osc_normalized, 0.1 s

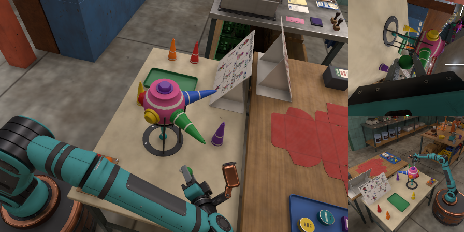R 742 -284 193, 6 96 -27, -47 27 84, 34. Base. Camera 542 -588 928, 25 59 -77, 94 -33 6

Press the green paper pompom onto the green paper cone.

[0.062, -0.006, 0.040, 0.044, 0.093, -0.065, 1.00, 0.000, 0.000, 0.000]
